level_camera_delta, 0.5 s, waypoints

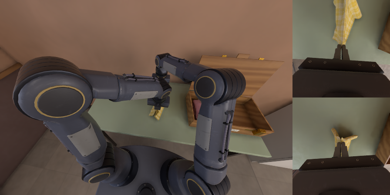R 91 507 472, 0 100 0, 99 0 -15, 2. L 66 508 324, 3 98 21, 99 0 -16, 4. Base. Camera 651, 0 79 62, 100 0 0

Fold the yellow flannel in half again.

R501422500505500499502 L500422499505499500501 B500500500
